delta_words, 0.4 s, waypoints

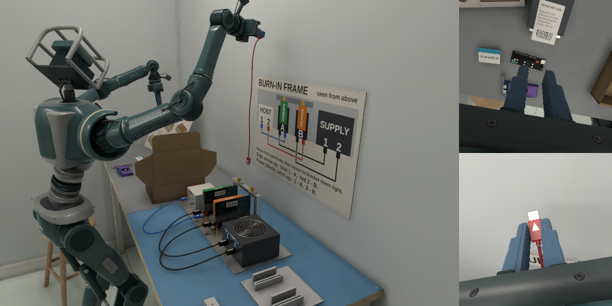R 110 -47 1282, 65 18 74, 75 0 -66, 15. L -391 302 1807, 10 99 4, 46 -1 -89, 19. Base. Camera 669, 0 31 95, 100 0 0

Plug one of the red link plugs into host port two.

R right 0 close 15 B479483464
